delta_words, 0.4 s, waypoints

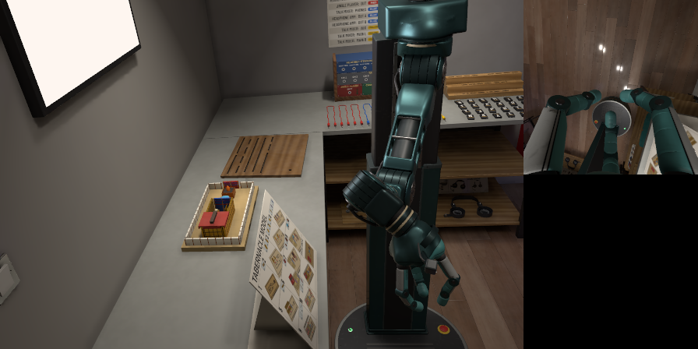R 248 651 622, 19 96 -22, -85 27 46, 34, tips 0 -25 152, 22 13 152, -22 13 152. Base. Camera 992, -6 48 87, 99 11 0

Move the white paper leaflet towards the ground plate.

R left 104 up 2 away 96 tipaway 10 cw 22 tipright 10 open 1t500500500i500501500m500500500
